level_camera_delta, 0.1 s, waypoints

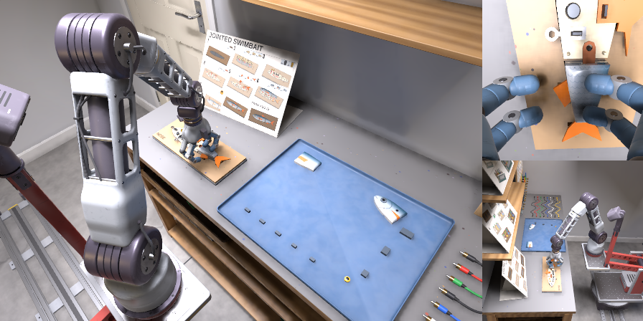R -206 768 783, 1 100 1, 71 -1 70, 41, tips 18 -29 131, 18 28 130, -18 28 130, -18 -29 131. Base. Camera 806, -7 72 69, 100 9 0

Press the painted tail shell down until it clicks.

R500512500499500500501t500500500i500500501m500501501r500500500 B500500500
